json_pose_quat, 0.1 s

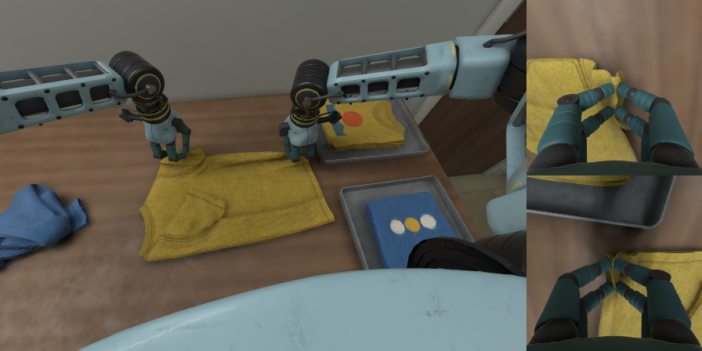R 452 -192 28, 5 -1 -100, -100 0 -5, 0, tips 19 -10 128, 19 6 127, -19 8 128, -19 -8 128. L 512 107 50, 1 0 -100, 90 -44 1, 0, tips 19 9 128, 19 -6 127, -19 -8 128, -19 8 128. Base. Head -14 60. Camera 119 -17 542, 48 -12 -87, -25 -97 0
{"right": {"position": [0.452, -0.192, 0.028], "rotation": [0.012, -0.708, 0.706, -0.020], "gripper": 0.000, "thumb": [0.019, -0.010, 0.128], "index": [0.019, 0.006, 0.127], "middle": [-0.019, 0.008, 0.128], "ring": [-0.019, -0.008, 0.128]}, "left": {"position": [0.512, 0.107, 0.050], "rotation": [0.002, 0.848, 0.529, 0.003], "gripper": 0.000, "thumb": [0.019, 0.009, 0.128], "index": [0.019, -0.006, 0.127], "middle": [-0.019, -0.008, 0.128], "ring": [-0.019, 0.008, 0.128]}, "base": [0.000, 0.000, 0.000], "head": [-0.250, 1.049]}

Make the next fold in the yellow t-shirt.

{"right": {"position": [0.451, -0.192, 0.035], "rotation": [0.035, -0.707, 0.705, -0.041], "thumb": [0.019, 0.010, 0.117], "index": [0.019, -0.022, 0.108], "middle": [-0.019, -0.022, 0.107], "ring": [-0.019, 0.022, 0.107]}, "left": {"position": [0.494, 0.105, 0.070], "rotation": [0.014, 0.814, 0.580, 0.015], "thumb": [0.019, -0.012, 0.116], "index": [0.019, 0.022, 0.108], "middle": [-0.019, 0.022, 0.107], "ring": [-0.019, -0.022, 0.107]}, "head": [-0.253, 1.048]}
